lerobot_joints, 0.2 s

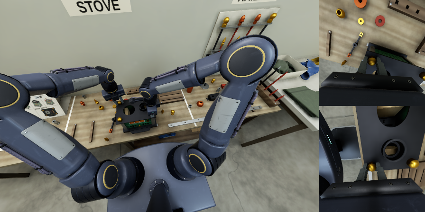R joints -21 29 18 116 -31 54 -30, 343 -30 199, 0 1 -100, 100 0 0, 25. L joints 0 31 15 100 -32 59 46, 463 160 198, 1 0 -100, 24 -97 0, 25. Torso joints 478. Base. Camera 41 -14 757, 52 -11 -85, -20 -98 0
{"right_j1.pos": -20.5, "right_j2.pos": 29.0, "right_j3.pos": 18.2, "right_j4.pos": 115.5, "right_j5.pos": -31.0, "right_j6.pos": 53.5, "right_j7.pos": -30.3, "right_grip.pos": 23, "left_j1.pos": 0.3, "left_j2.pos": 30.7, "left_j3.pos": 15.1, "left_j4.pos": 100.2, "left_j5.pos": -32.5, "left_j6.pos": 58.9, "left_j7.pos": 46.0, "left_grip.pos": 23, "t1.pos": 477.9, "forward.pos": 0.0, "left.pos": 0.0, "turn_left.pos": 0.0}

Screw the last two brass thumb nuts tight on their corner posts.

{"right_j1.pos": -25.9, "right_j2.pos": 28.4, "right_j3.pos": 11.7, "right_j4.pos": 115.5, "right_j5.pos": -27.7, "right_j6.pos": 52.2, "right_j7.pos": -4.2, "right_grip.pos": 14, "left_j1.pos": 5.9, "left_j2.pos": 31.4, "left_j3.pos": 22.4, "left_j4.pos": 100.4, "left_j5.pos": -36.2, "left_j6.pos": 60.5, "left_j7.pos": 19.8, "left_grip.pos": 16, "t1.pos": 477.3, "forward.pos": 0.0, "left.pos": -0.1, "turn_left.pos": 0.0}
